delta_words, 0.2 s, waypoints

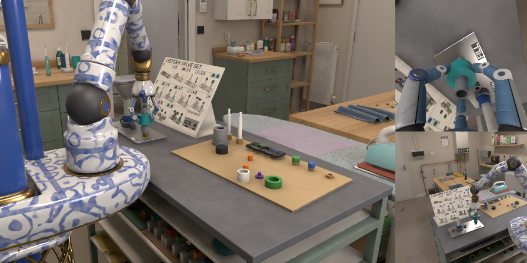R -203 416 1409, 0 100 0, -90 0 43, 44, tips 0 -29 146, 27 15 146, -25 15 146. Base. Camera 503, 0 32 95, 100 0 0

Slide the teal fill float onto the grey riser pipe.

R down 8 tipaway 1 cw 1 close 14t500512495i483490493m516492494
